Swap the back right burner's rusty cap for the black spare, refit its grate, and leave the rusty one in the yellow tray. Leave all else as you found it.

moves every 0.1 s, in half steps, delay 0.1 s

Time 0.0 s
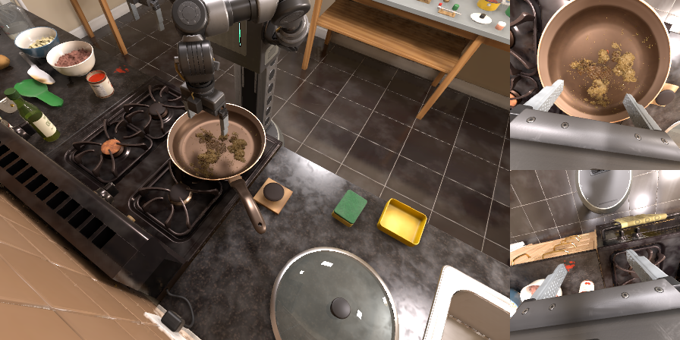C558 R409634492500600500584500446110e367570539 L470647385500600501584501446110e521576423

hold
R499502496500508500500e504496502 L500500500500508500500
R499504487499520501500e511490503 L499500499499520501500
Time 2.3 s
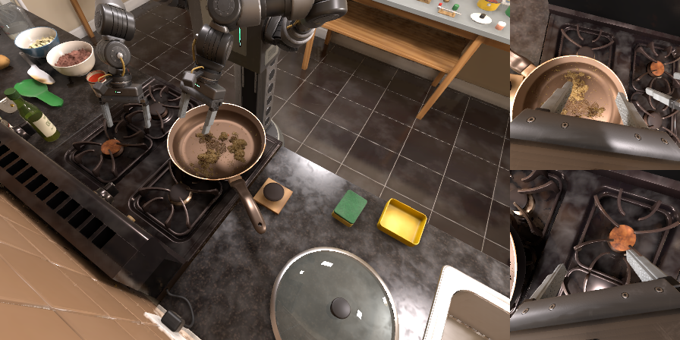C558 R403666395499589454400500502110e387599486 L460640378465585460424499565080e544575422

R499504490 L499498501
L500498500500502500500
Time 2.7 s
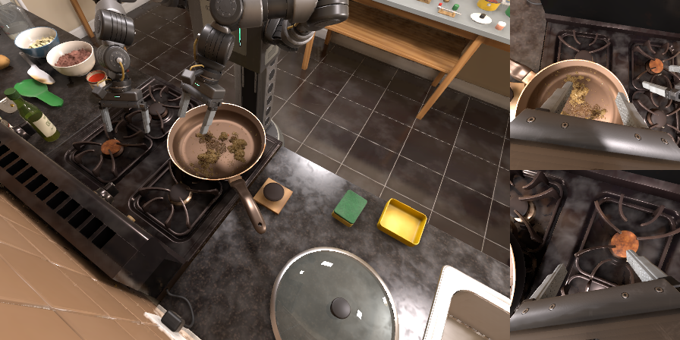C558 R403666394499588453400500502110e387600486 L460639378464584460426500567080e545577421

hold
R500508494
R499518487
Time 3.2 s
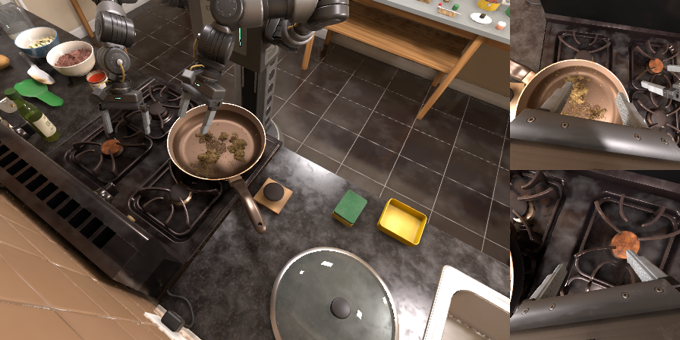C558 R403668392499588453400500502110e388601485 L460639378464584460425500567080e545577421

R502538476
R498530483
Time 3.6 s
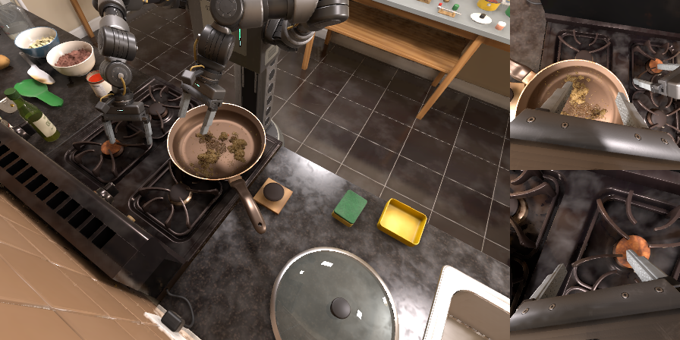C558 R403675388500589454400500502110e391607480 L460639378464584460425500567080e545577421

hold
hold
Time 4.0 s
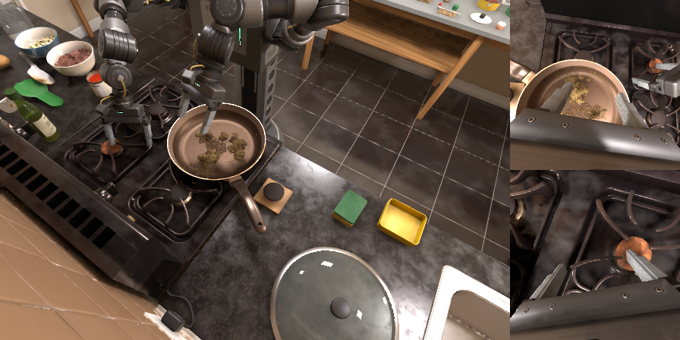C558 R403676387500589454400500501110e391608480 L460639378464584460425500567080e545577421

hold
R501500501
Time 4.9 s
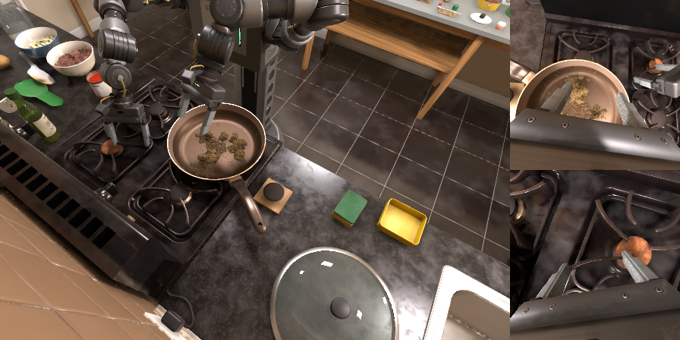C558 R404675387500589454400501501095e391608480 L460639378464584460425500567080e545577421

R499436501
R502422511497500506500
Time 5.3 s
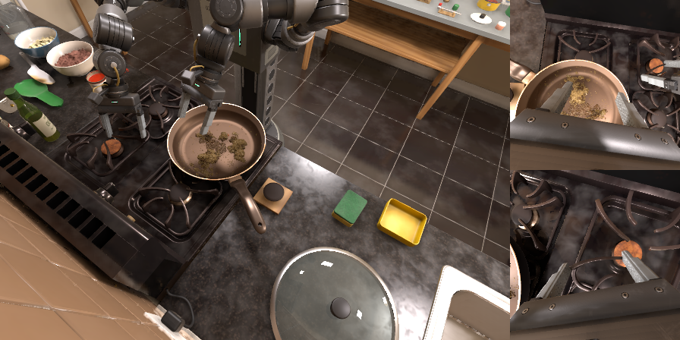C558 R404663388500588453400501502095e393602482 L460639378464584460425500567080e545577421

R524466573 L471508507
R529482596 L442516511500502500500
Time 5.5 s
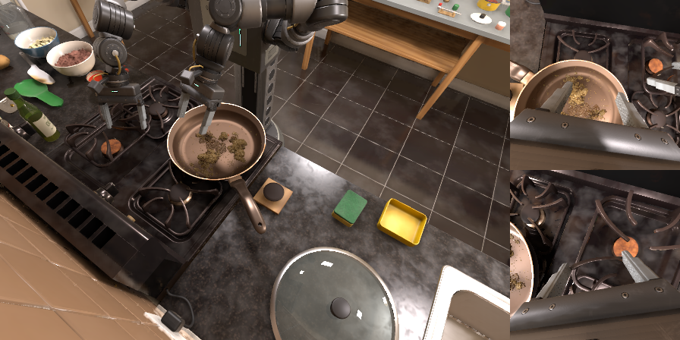C558 R406659393499588453400500502095e391597485 L459640378464584460425500567080e544577421

R534488607e443466559 L414522517500504500500
R536494612e450468558 L393528517499506501500
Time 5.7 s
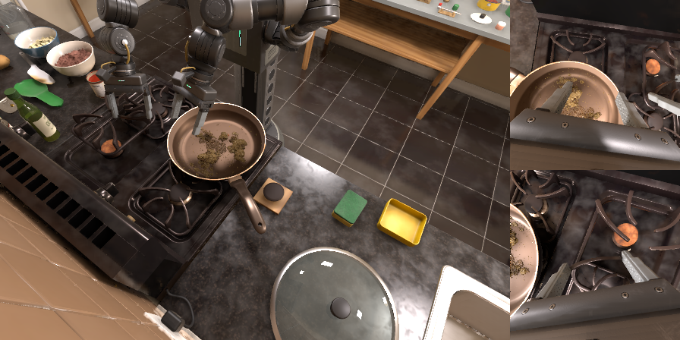C558 R409657403499588453400500502095e385594490 L452642379464584460426500567080e539577420

R538494615501498501500e460470554 L382532520499506501500
R538494615e467472553 L379538520499506501500
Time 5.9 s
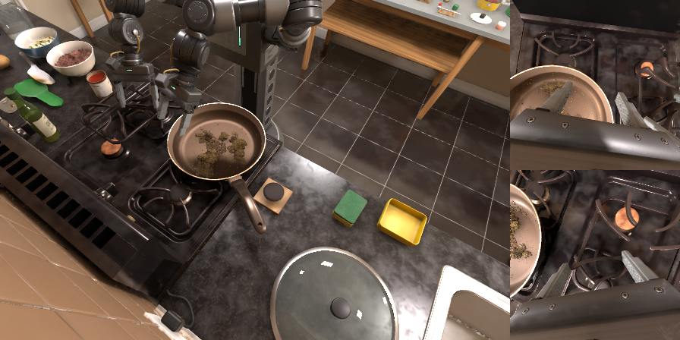C558 R413657417500588453400501502095e377589499 L438646381462584461428500569080e524579419

R540494613e476472547 L379542522500506500503
R537494610e483472543 L382546520499506501500
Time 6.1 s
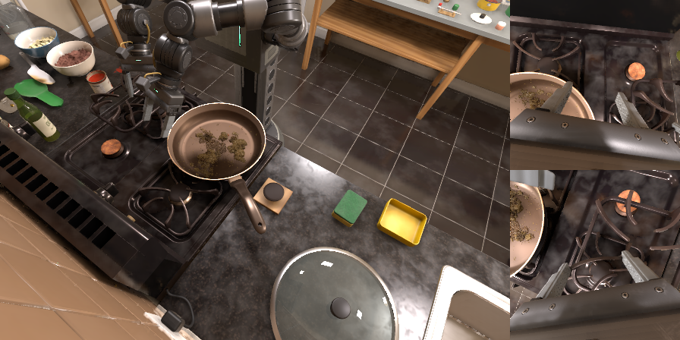C558 R417656429500588453400501502095e374587504 L425650383462584462429500570081e512582420

R536494606e490470539 L383548518499508501500
R529496587e495474532 L388554517
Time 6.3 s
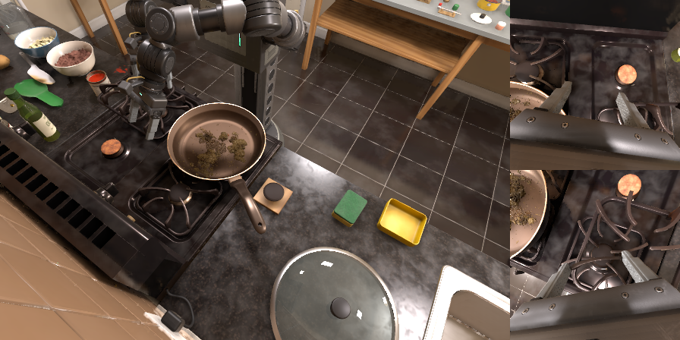C558 R420656440500588453400501502095e373584508 L413655384461584463431500572083e500586422

R522496564e499478523 L389554519499506501500
R513498537e502486511 L398550516499506501500
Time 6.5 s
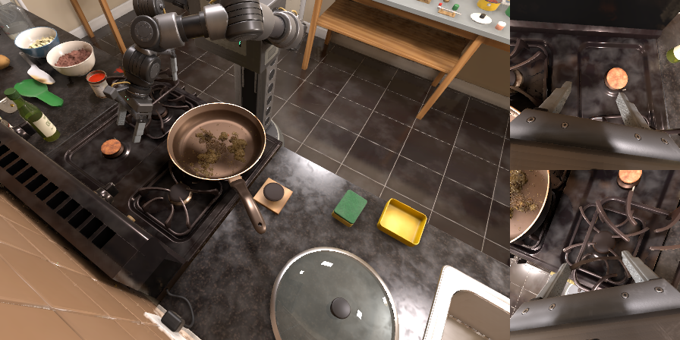C558 R422656445500588453400501502095e372583510 L405660386461584463432500573083e495589423

R506498519e503490506 L412544514
R503498506e504494502 L437530509499504501500
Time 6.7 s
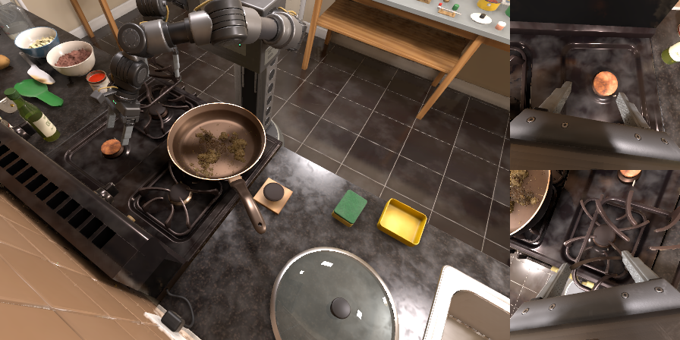C558 R423656449500588453400501502095e372582511 L392666388460584464433500575083e480598428

Re503496500 L462518506
L483506502
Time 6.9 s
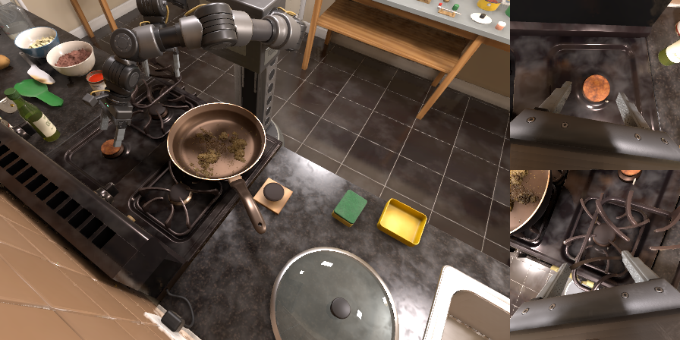C558 R423656449500589454400501501095e372582511 L388668388459584465434500575083e476601431

hold
L500498500
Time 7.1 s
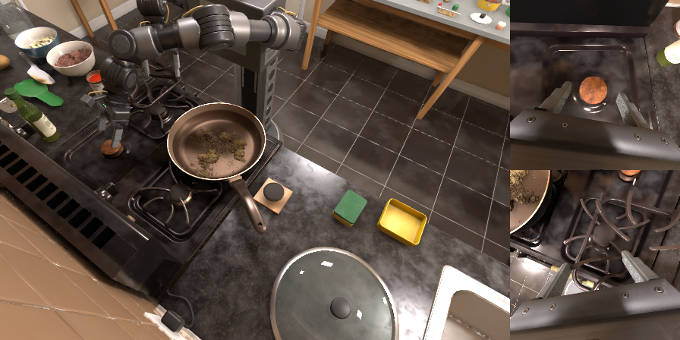C558 R423656449500589454400501501095e372582511 L387668388459584464434500575083e475601431

hold
hold
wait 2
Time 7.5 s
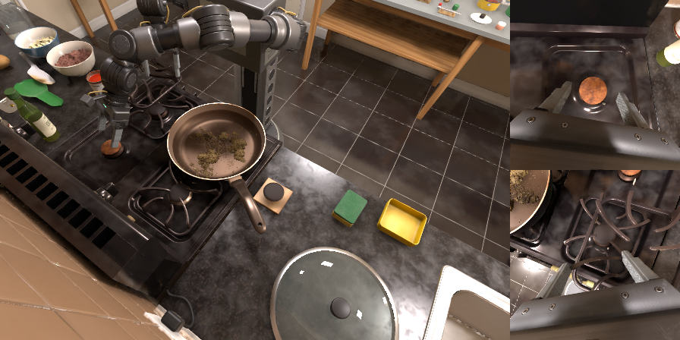C558 R423656449500589454400501501095e372582511 L387668388459584464434500575083e475601431

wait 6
L499508499500500500497
L496518496
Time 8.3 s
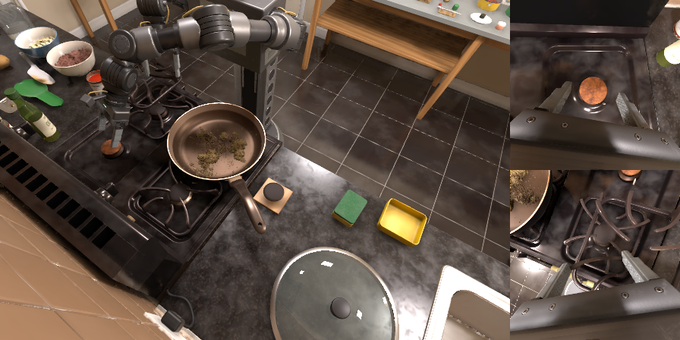C558 R423656449500589454400501501095e372582511 L387669388459584464434500575083e475602431

L490534493
L488544492500500500495
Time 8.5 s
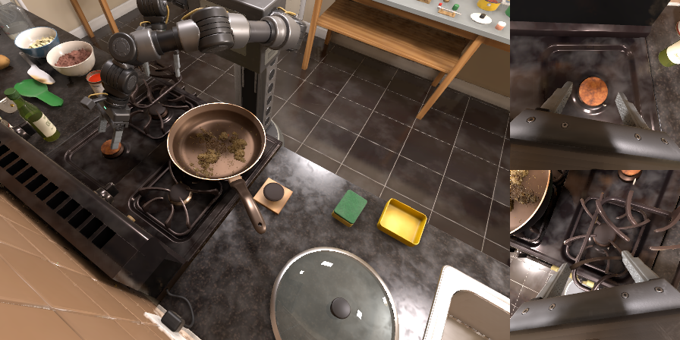C558 R423656449500589454400501502095e372582511 L386671388459584464434500575080e474603431

L490544495
L494532497
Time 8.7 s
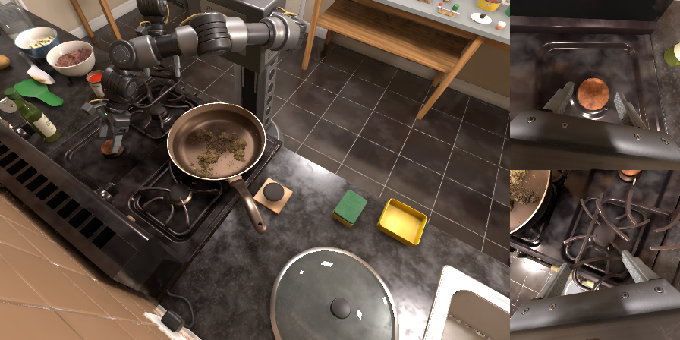C558 R423656449500589454400501502095e372582511 L385676387459584465434500575075e473606431

L500516497
L503506500e500514492
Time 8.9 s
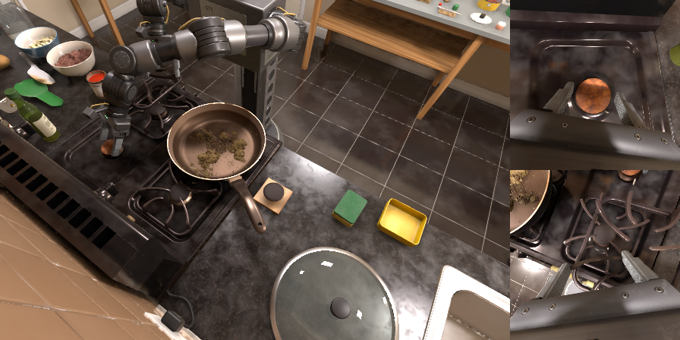C558 R423656449500589454400501501095e372582511 L384679386459584464434500575075e471609430

hold
L501500501
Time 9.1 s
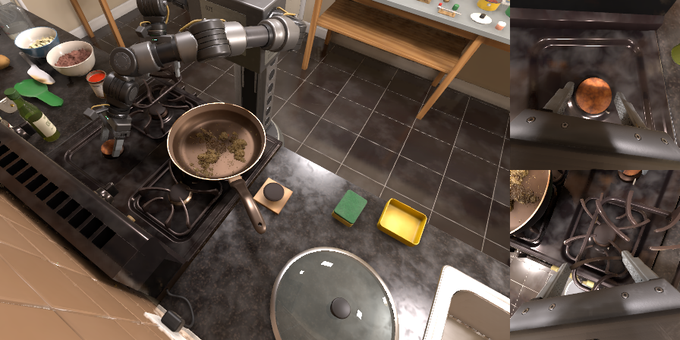C558 R423656449500589454400501501095e372582511 L385679386459584464434500575075e472610429

hold
L500498503500500500472
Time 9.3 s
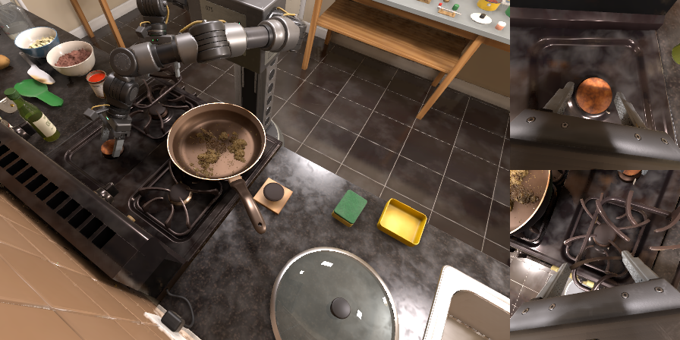C558 R423656449500589454400501501095e372582511 L385679386459584464434500575075e472610429

hold
L500500500
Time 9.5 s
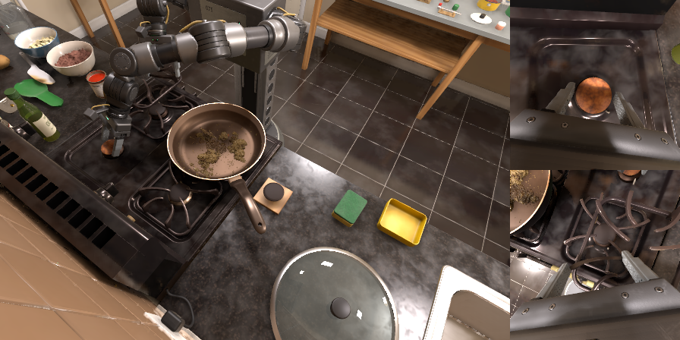C558 R423656449500589454400501501095e372582511 L384679386459584464434500575064e472610429

hold
hold
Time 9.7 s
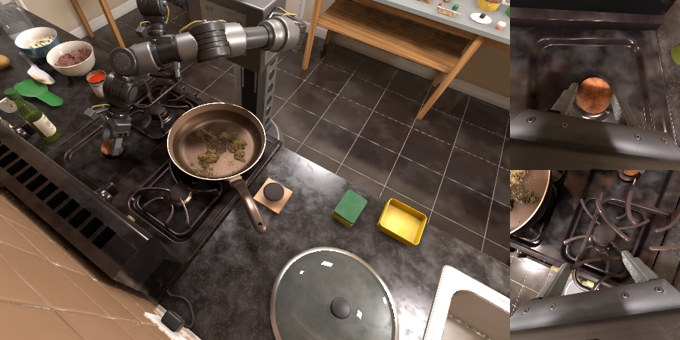C558 R423656449500589454400501502095e372582511 L384679386459584465434500575061e472610429

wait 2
L503492500
L504480499
L517460495499496501500
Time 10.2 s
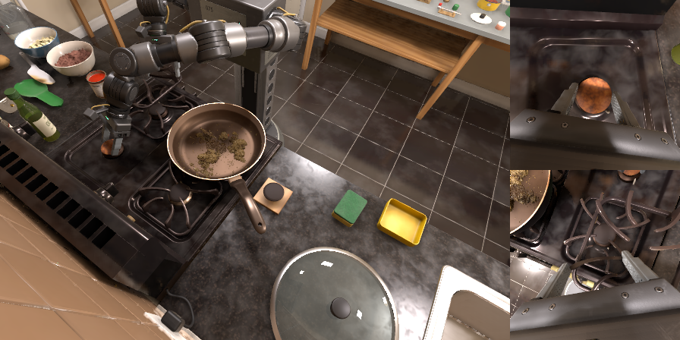C558 R423656449500589454400501502095e372582511 L385679386459584465434500575061e472610429

L534444490499492501500
L564434481499486501500
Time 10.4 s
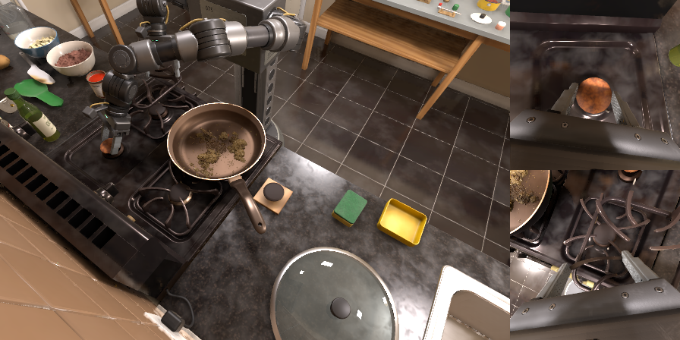C558 R423656449500589454400501501095e372582511 L386674385459584463433500574061e475606428

L587430471497480503500
L606434464497476503500
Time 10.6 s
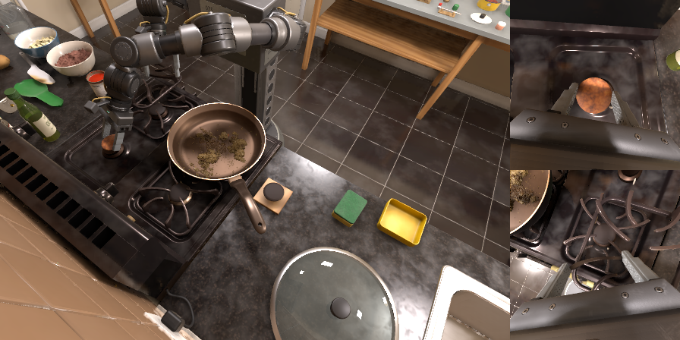C558 R423656449500589454400501501095e372582511 L393668383461583461429500570061e482600425

L615436462497474503500
L619438461499472501500
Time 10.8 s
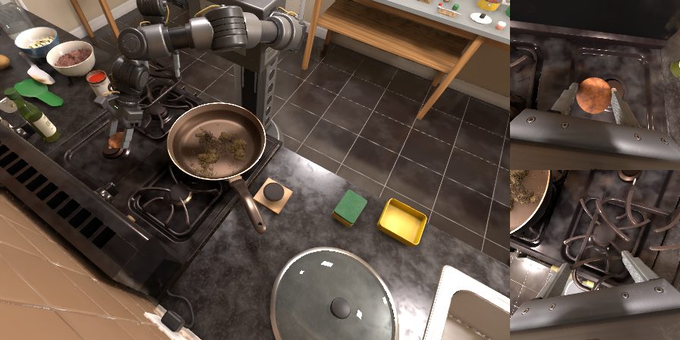C558 R423656449500589454400501501095e372582511 L401663381463582457425500566061e487597424

L620440462499472501500e587448485
L626446459496470501500
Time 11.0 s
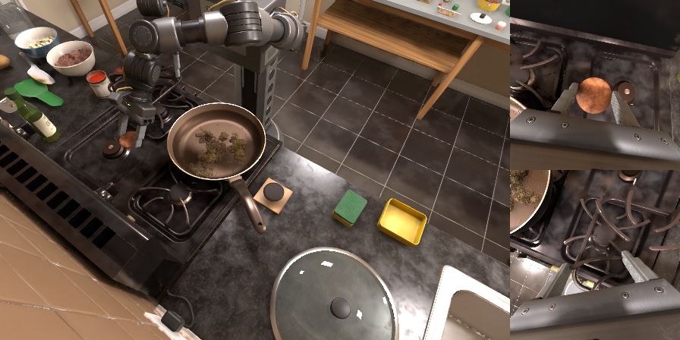C558 R423656449500589454400501501095e372582511 L416655376467582452417500556061e501589420

L627456458496470501500
L629464457496470501500
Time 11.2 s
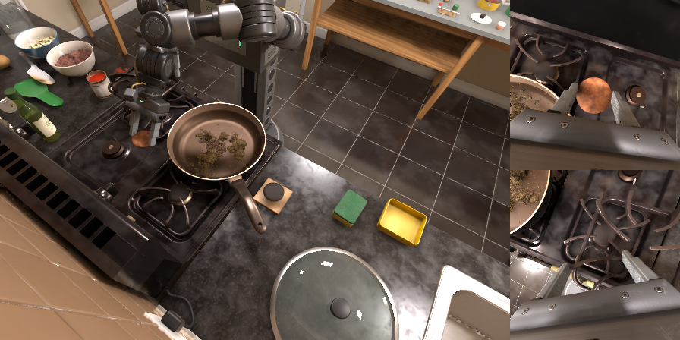C558 R423656449500589454400501501095e372582511 L426651373470581449413500550061e506586419

L632468457496470501500
L633472458496468501500e587480493
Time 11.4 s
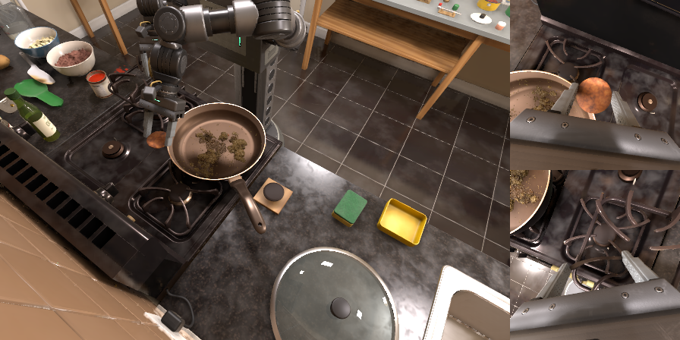C558 R423656449500589454400501501095e372582511 L442647368477580444408500538061e520583417

L632472460496470501500e581482499
L632472460496470501500e579486500
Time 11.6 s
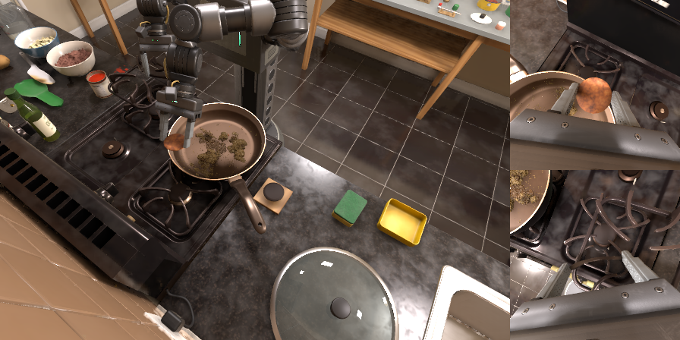C558 R423656449500589454400501501095e372582511 L455644363482579441404500528061e528581417

L632474460497470500500e576482508
L633476458497468500500e572480515
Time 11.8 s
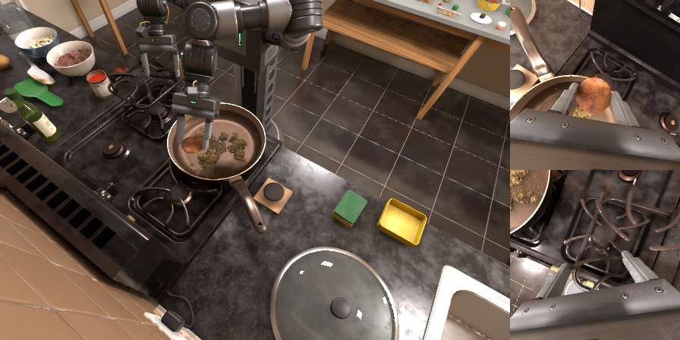C558 R423656449500589454400501501095e372582511 L469641360488578438402500519061e536580418

L636478458494468500500e570486514
L635486460494470500500e569500507
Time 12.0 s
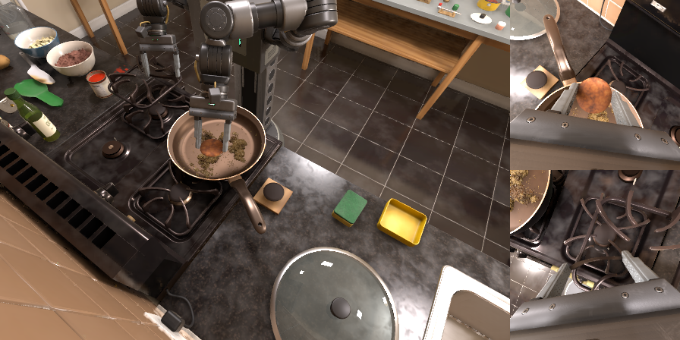C558 R423656449500589454400501501095e372582511 L479640356493577437401500510061e540578419

L635494460494470500500
L635506460496468498500
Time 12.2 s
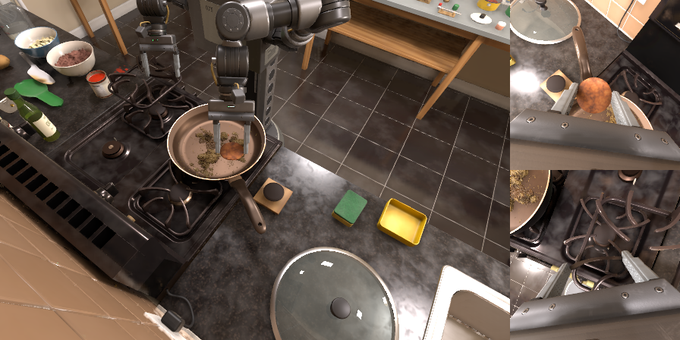C558 R423656449500589454400501501095e372582511 L492638352500576435400500500061e548578420

L630512461496470498500
L633522461496470498500
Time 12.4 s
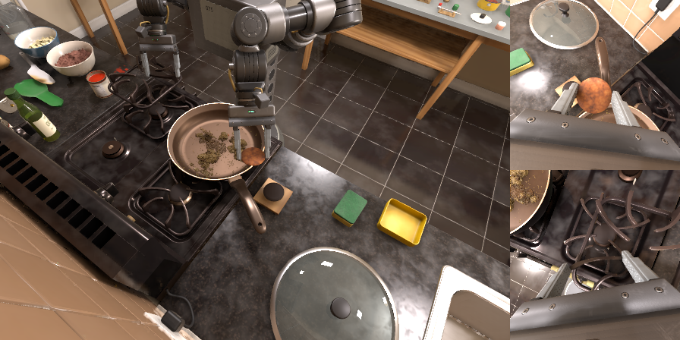C558 R424656449500589454400501501095e372582511 L506638348507575434401500489061e554580419

L632526462494470500500e560528497
L630528464493470498500e552526498
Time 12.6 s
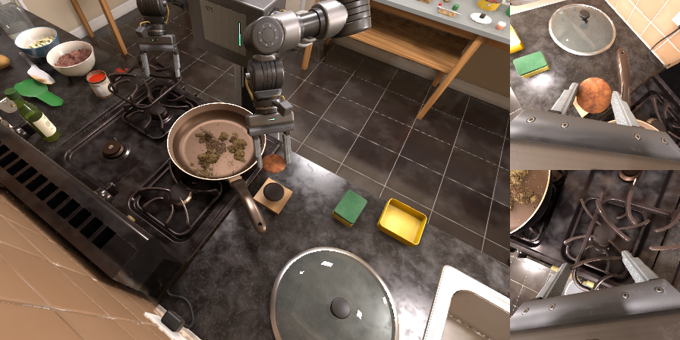C558 R423656449500589454400501502095e372582511 L523642343516574435403500476061e564585419

L630528464494470497500e547530497
L630530464494470497500e546540493
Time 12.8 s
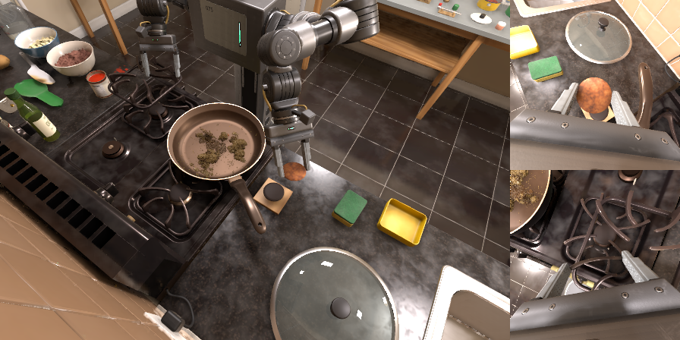C558 R424656449500589454400501501095e372582511 L533644340521573435405500468061e567586419

L627530464496470498500e543544490
L629530462496470498500e539542492
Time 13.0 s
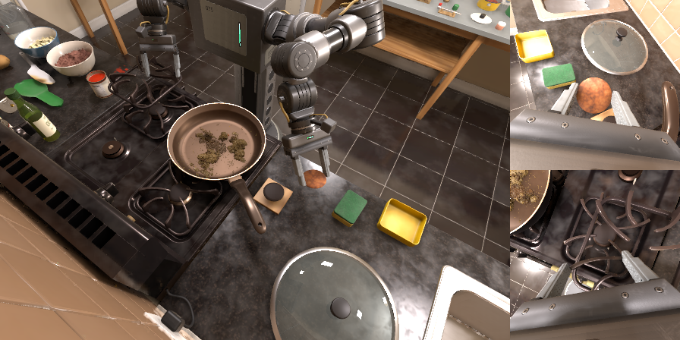C558 R423656449500589454400501502095e372582511 L549648336531571437410500456061e574592418

L630530464494470497500e531536493
L630530464494470497500e526538492
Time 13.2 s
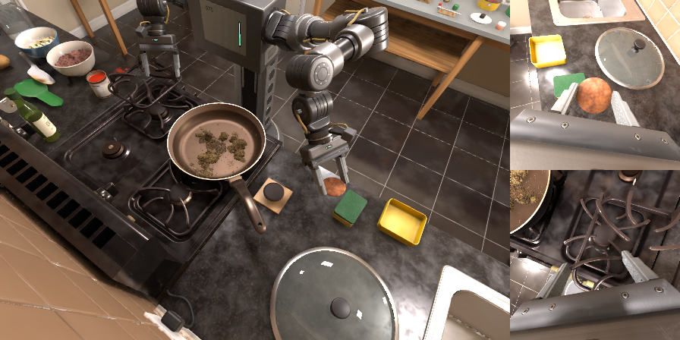C558 R423656449500589454400501501095e372582511 L559650333536571439414500449061e576594417

L627530464494472497500e525550485
L627530464496472496500e521562481
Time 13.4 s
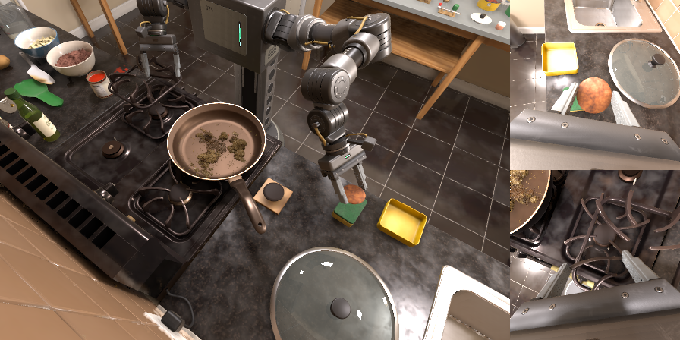C558 R424656449500589454400501502095e372582511 L572654329543570443420500440061e579598417

L629530462496470496500e512564481
L624528464496470496500e498562477
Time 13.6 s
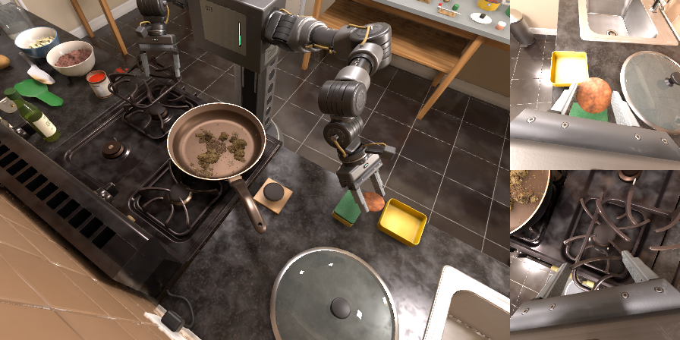C558 R423656449500589454400501502095e372582511 L586657326549569446426500433061e581604415

L619526466496472496500e488558476
L597522475496478496500e482542478
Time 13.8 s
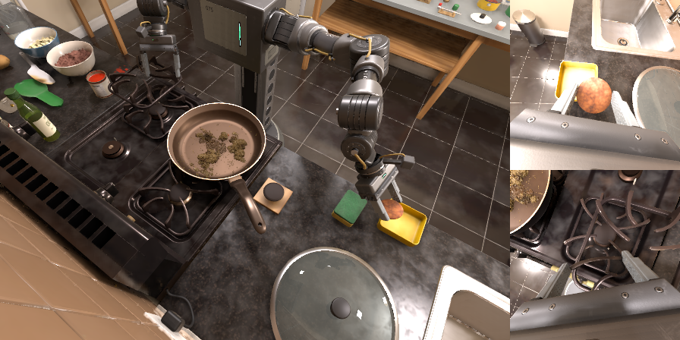C558 R424656449500589454400501502095e372582511 L599660322555568451434500425061e581610412

L573516481496484496500e479532481
L540506487497492497500e484522485
